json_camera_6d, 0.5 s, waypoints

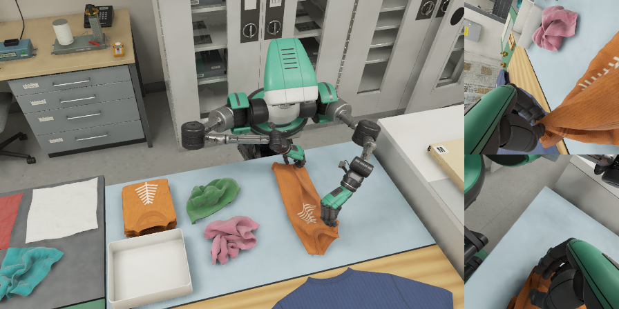R 266 32 1699, -2 61 79, 97 -17 16, 22, tips 15 28 124, 21 65 125, 4 65 125, -12 66 122, -27 68 109. L 357 237 1362, 11 93 35, 97 -17 16, 0, tips 10 -49 120, 18 -58 125, 2 -58 126, -12 -51 121, -28 -53 109. Base. Camera 2077, -1 -70 -71
{"right": {"position": [0.266, 0.032, 1.699], "rotation": [-0.231, -0.772, 0.592, 0.973, -0.169, 0.158], "gripper": 0.022, "thumb": [0.015, 0.028, 0.124], "index": [0.021, 0.065, 0.125], "middle": [0.004, 0.065, 0.125], "ring": [-0.012, 0.066, 0.122], "little": [-0.027, 0.068, 0.109]}, "left": {"position": [0.357, 0.237, 1.362], "rotation": [-0.213, -0.321, 0.923, 0.971, -0.175, 0.164], "gripper": 0.000, "thumb": [0.010, -0.049, 0.120], "index": [0.018, -0.058, 0.125], "middle": [0.002, -0.058, 0.126], "ring": [-0.012, -0.051, 0.121], "little": [-0.028, -0.053, 0.109]}, "base": [0.000, 0.000, 0.000]}

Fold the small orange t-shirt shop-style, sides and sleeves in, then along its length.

{"right": {"position": [0.270, 0.016, 1.685], "rotation": [-0.230, -0.772, 0.592, 0.973, -0.169, 0.158], "gripper": 0.039, "thumb": [0.015, 0.020, 0.124], "index": [0.021, 0.073, 0.125], "middle": [0.004, 0.073, 0.125], "ring": [-0.012, 0.074, 0.122], "little": [-0.027, 0.076, 0.109]}, "left": {"position": [0.357, 0.237, 1.362], "rotation": [-0.213, -0.321, 0.923, 0.971, -0.175, 0.164], "gripper": 0.000, "thumb": [0.020, -0.075, 0.105], "index": [0.020, -0.037, 0.117], "middle": [0.005, -0.046, 0.120], "ring": [-0.012, -0.051, 0.121], "little": [-0.028, -0.054, 0.109]}, "base": [0.000, 0.000, 0.000]}
